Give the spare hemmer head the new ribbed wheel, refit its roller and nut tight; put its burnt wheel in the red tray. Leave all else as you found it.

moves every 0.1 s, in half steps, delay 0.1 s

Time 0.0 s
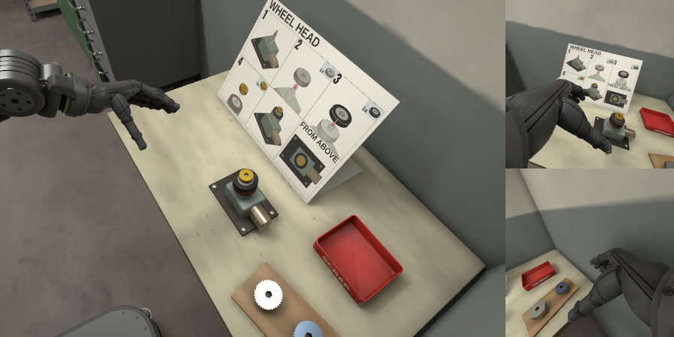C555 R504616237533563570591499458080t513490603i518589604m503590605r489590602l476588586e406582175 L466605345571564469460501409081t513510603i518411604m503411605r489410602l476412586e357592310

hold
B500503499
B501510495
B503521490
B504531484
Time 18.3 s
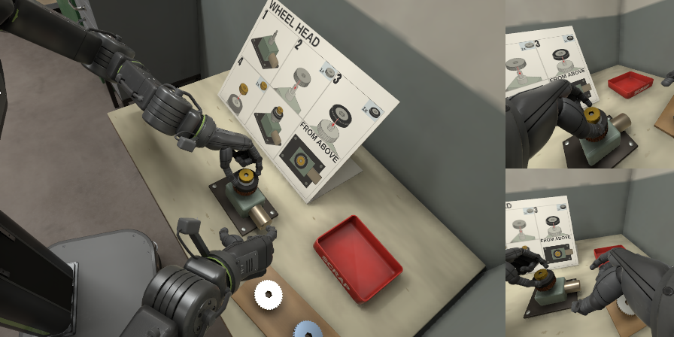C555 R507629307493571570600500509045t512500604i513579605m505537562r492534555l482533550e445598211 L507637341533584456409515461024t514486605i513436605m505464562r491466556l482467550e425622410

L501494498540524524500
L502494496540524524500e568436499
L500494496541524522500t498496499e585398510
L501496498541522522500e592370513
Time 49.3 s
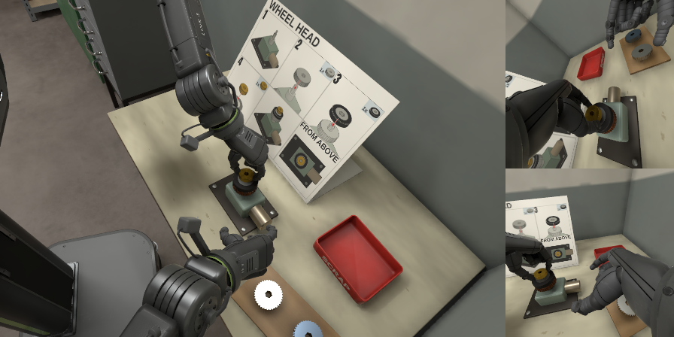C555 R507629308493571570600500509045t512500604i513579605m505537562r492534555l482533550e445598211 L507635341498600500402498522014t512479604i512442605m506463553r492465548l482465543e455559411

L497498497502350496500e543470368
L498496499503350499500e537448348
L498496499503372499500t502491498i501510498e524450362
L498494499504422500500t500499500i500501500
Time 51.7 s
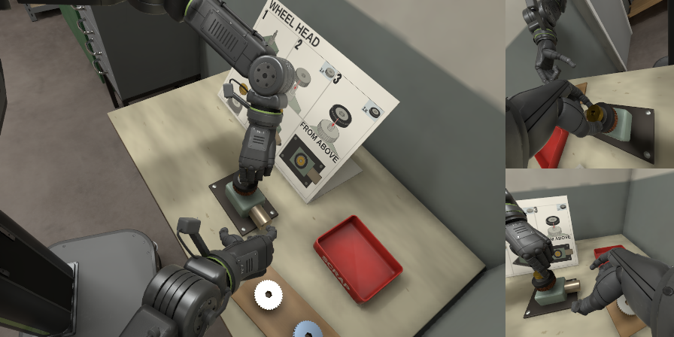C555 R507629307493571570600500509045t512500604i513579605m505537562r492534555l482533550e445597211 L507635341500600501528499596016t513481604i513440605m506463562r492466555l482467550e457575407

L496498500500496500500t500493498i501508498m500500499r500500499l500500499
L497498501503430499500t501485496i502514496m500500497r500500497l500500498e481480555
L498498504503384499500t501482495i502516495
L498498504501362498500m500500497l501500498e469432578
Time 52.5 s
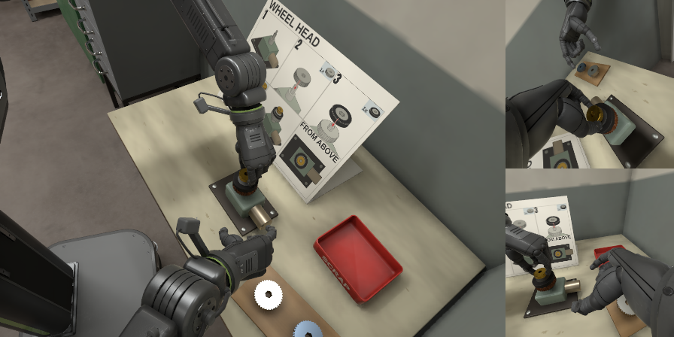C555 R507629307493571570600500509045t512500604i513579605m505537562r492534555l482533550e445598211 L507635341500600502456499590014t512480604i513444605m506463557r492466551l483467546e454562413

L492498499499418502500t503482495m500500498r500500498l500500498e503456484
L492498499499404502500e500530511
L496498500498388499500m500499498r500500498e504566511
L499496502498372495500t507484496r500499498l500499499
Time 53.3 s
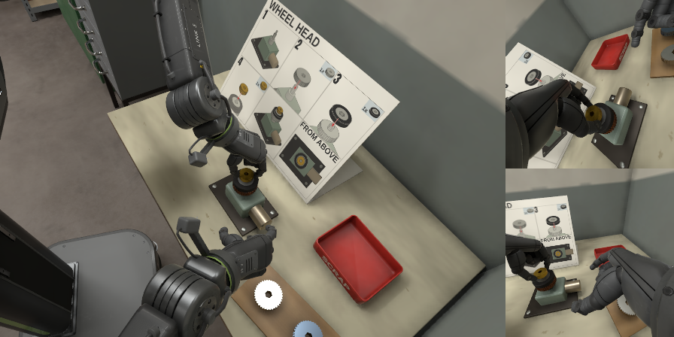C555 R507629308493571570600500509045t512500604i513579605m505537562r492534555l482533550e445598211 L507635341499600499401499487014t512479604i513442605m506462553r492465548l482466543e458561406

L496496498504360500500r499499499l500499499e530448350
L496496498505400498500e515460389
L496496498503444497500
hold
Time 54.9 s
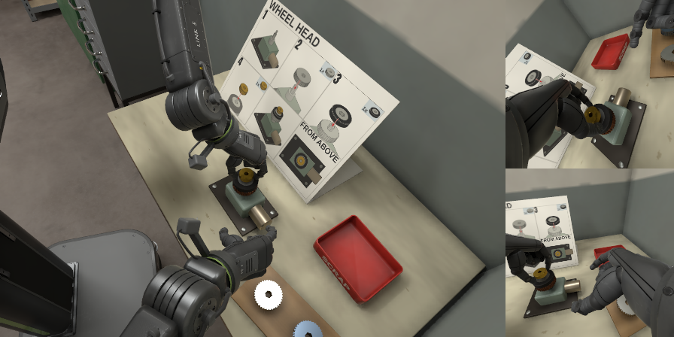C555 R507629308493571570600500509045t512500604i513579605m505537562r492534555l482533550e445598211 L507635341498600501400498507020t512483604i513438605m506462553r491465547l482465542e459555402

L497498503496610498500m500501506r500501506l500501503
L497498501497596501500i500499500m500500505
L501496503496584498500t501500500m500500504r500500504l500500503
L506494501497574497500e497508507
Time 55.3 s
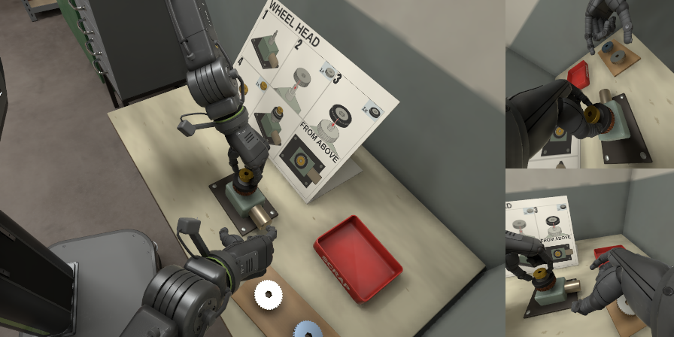C555 R507629307493571570600500509045t512500604i513579605m505537562r492534555l482533550e445598211 L506636341498600502424497565020t512484604i513438605m506464560r492466553l482467546e455552409

L506494501497568497500r500500502
L502496501496566498500l501500501e487614551
L497498503497572501500l501500501e489626537
L496500505497592501500
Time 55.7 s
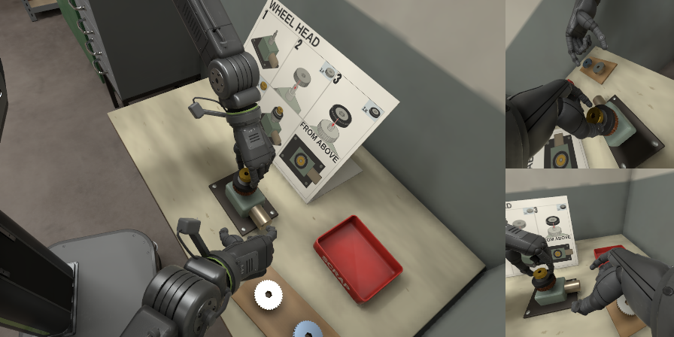C555 R507629307493571570600500509045t512500604i513579605m505537562r492534555l482533550e445598211 L507635341500600501454499589021t513484604i513437605m506464562r492466555l482467549e454557412

L497500503500618500500t499501500i500503500
L497498501498638499500i500505500e531572422
L496498498496638500500t500501500i500505500e540536395
L494496498496596500500t500497500i500502500
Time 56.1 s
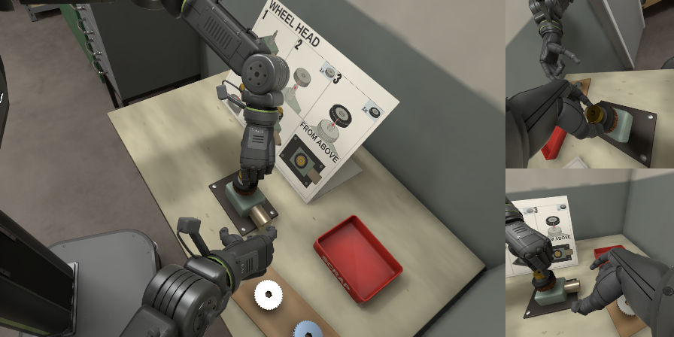C555 R507629307494571570600500509045t512500604i513579605m505537562r492534555l482533550e445598211 L507635341500600502517498599020t512485604i513440605m506464562r492466555l482467550e456574409

L494496498497540501500t501491499i501507498m500500499r500500499l500500499
L497496501500468500500t501484497i502513496m500500497r500500497l500500498
L498498504503410499500t501481496i502516495e471478572
L498498504503372499500m500500497l501500498
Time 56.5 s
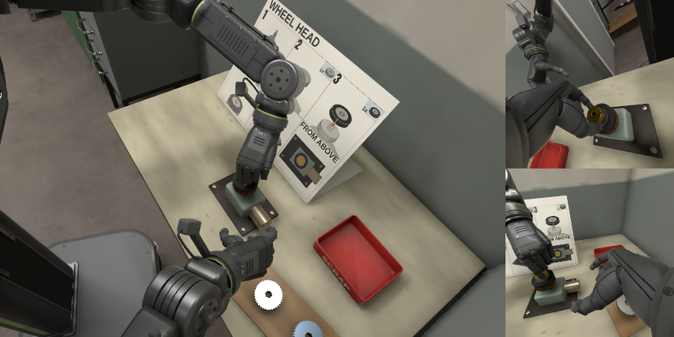C555 R507629307493571570600500509045t512500604i513579605m505537562r492534555l482533550e445598211 L507635341500600500534500594015t512481604i513444604m506464560r492466554l482467548e459576402

L497496503501360498500t503483496m500500497r500500498l501499498e471418572
L496496500496374498500i502516495r500500498
L496496500494394498500t503484496m500500497r500500498l500500498
L494496499494412498500e505394474
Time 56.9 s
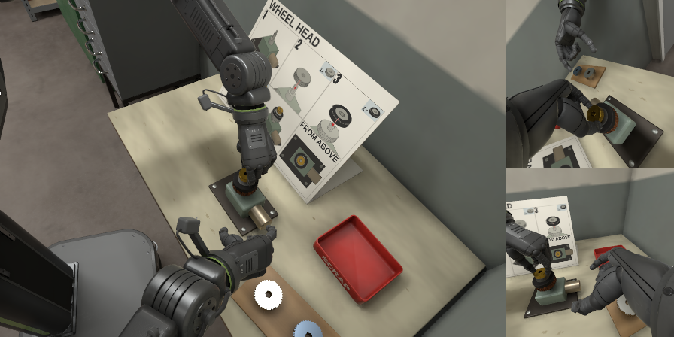C555 R507629307493571570600500509045t512500604i513579605m505537562r492534555l482533550e445598211 L507635341500600503463497593014t512480604i512444604m506464557r492466551l483466546e454565413

L492496499496418500500m500500497r500500498l500500498e502432481
L490498498497408501500e498504504
L494496499498392499500e499550513
L497494501499374497500t507484496i503516496m500499499r500499498l500499499
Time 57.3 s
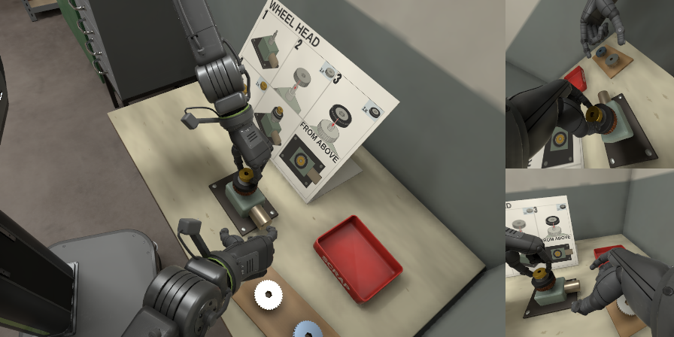C555 R507629307493571570600500509045t512500604i513579605m505537562r492534555l482533550e445598211 L506635341498600501423497564014t509479604i512443605m506463554r492466549l482466544e454553411

L500492500498360495500e526548459
L499494497500354496500e536528426
L497494497502350496500t505486496i502518494r500499499e544492393
L497496497503350497500e543464364
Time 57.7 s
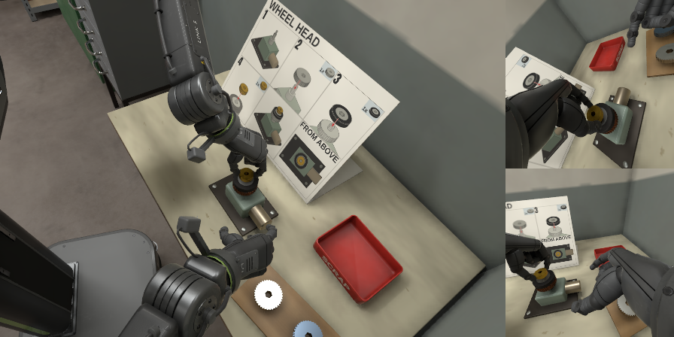C555 R507629308493571570600500509045t512500604i513579605m505537562r492534555l482533550e445597211 L507635342498600499400498493014t512479604i513443605m506463553r492465548l482465543e457561408

L497494497503354497500e534432340
L497494497503388497500e520442367
L497492497503432497500
hold
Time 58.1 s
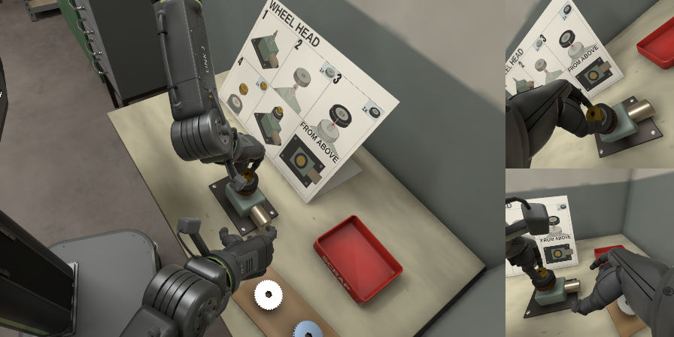C555 R507629307493571570600500509045t512500604i513579605m505537562r492534555l482533550e445598211 L507635341500600499431499428014t513480604i512443605m506463553r492464547l482465543e463554386

hold
hold
Lt501484496i503516495
hold
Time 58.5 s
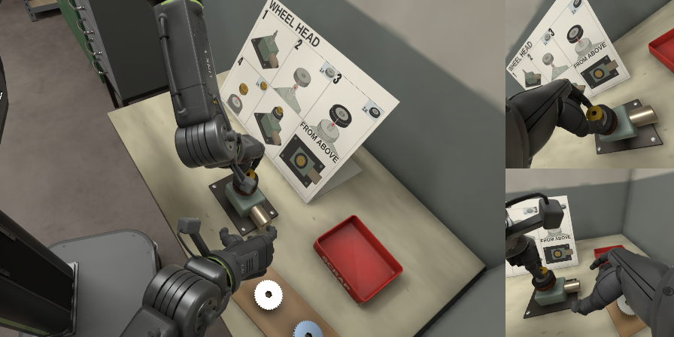C555 R507629307493571570600500509045t512500604i513579605m505537562r492534555l482533550e445598211 L507634341501600500437500422014t514480604i512443605m506463553r492464547l482465543e463552382

L496494500
L496488500
L498480504499500502500e497484501
R498500506 L502476516499496502500
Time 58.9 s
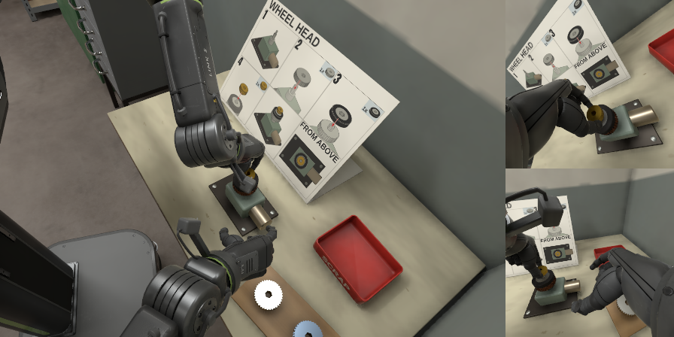C555 R507629307493571570600500509045t512500604i513579605m505537562r492534555l482533550e445598211 L507633341500600500437500423014t513480604i513443605m506463553r492464547l482465543e463551382

R500500520500496500500 L510474537500492500500
R502502540500490500500 L521476563500486500500e492478529
R508504569500482500500 L531480590500480500500e488472532
R509508591500476500500 L540482611500474500500e488476538
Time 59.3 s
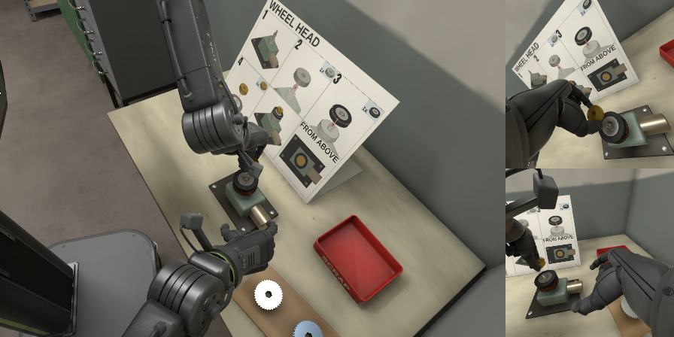C555 R507629311491571570599500512045t512500604i513579605m505537562r492534555l482533550e446600213 L509629347500600500441500419014t514480604i513443605m506463553r492464547l482465543e462548384

R510508604500472500500 L542482616500472500500e487486545
R509508602500474500500 L539484608500474500500e490498544
R505504580500480500500 L527488583500480500500
R503502554498486499500 L517492557
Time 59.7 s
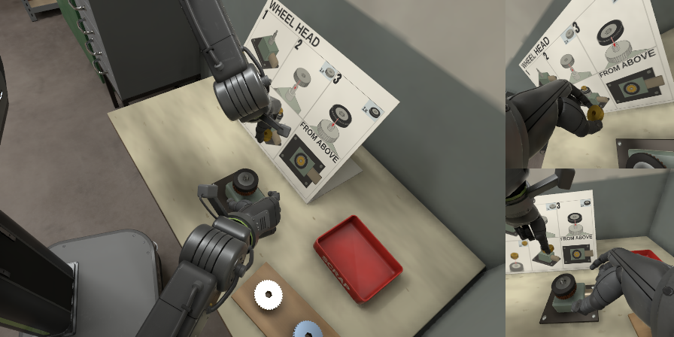C555 R509631327481570568596500527045t512500604i513579605m505537562r492534555l482533550e455607224 L516627365500600499453499412014t514480604i513443605m506463553r492464547l482465543e460545391

R500500530 L508494532501492498500
R499500517500496500500 L504496517
hold
L500498504
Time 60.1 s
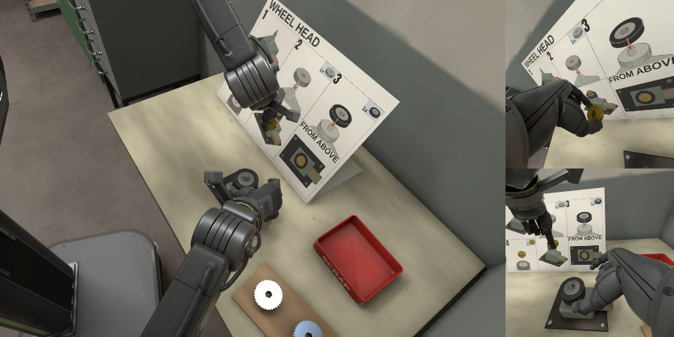C555 R510631332477571567595501531045t512500604i513579605m505537562r492534555l482533550e459610230 L518626370500600500457500410014t514480604i513443605m506463553r492464547l482465543e459545395

R499498502
hold
hold
R497504507t500501500i500499500
R494512515501500498500
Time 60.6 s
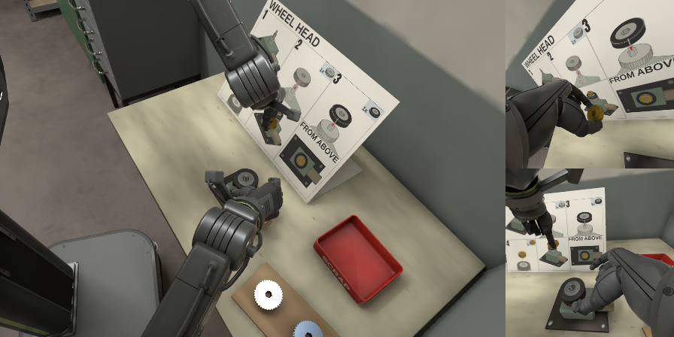C555 R510631332477571567595501531045t512500604i513579605m505537562r492534555l482533550e459610230 L518626371500600500457500410014t514480604i513443605m506463553r492464547l482465543e459545395

R491524527
R488532534t500501500i500499500
R487536536
R485534535
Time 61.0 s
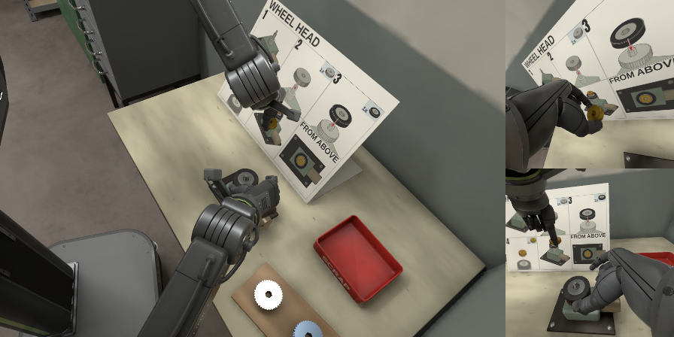C555 R509635336478570567595500532043t512501604i513577605m505537562r492534555l482533550e459612233 L519626371500600500457500410014t514480604i513443605m506463553r492464547l482465543e459545395

R488526528 Lt500484495
R491518520
hold
hold
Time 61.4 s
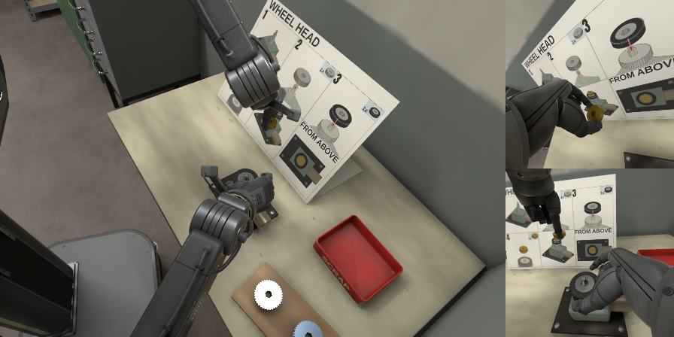C555 R507640341478570567595500532043t512502604i513577605m505537562r492534555l482533550e458616237 L518626371500600500457500410014t513480604i513443605m506463553r492464547l482465543e459545395

hold
Rt500502500i500495500
Rt500508500i500490500
Rt500512500i500487500
